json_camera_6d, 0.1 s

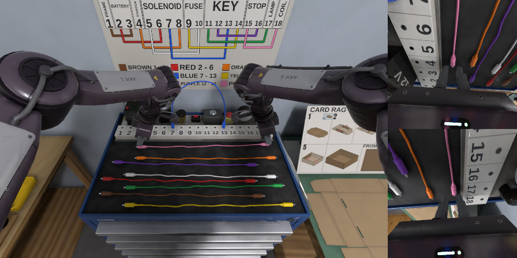R 275 36 714, 38 64 66, 0 -72 70, 18. L -198 41 709, -37 65 67, 0 72 -70, 18. Base. Head 0 46. Camera 584, 0 -69 -72
{"right": {"position": [0.275, 0.036, 0.714], "rotation": [-0.926, 0.265, 0.270, -0.002, -0.717, 0.697], "gripper": 0.018}, "left": {"position": [-0.198, 0.041, 0.709], "rotation": [0.928, 0.258, 0.270, 0.002, 0.718, -0.696], "gripper": 0.018}, "base": [0.000, 0.000, 0.000], "head": [0.002, 0.797]}

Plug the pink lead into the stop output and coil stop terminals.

{"right": {"position": [0.275, 0.038, 0.718], "rotation": [-0.926, 0.264, 0.270, -0.001, -0.717, 0.697], "gripper": 0.018}, "left": {"position": [-0.197, 0.044, 0.712], "rotation": [0.928, 0.255, 0.273, 0.007, 0.718, -0.696], "gripper": 0.018}, "base": [0.000, 0.000, 0.000], "head": [0.003, 0.797]}
